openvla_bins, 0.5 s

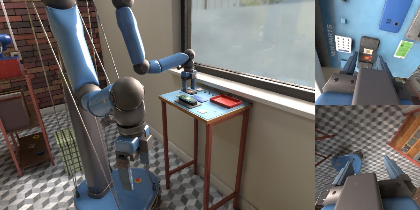R -55 179 568, 6 92 39, -38 38 -84, 94. L 212 -110 1425, 6 92 39, -85 25 -46, 59. Base. Camera 495, -6 -92 -39

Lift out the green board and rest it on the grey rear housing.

128 128 128 128 128 128 255 114 117 73 128 128 128 137 128 128 128
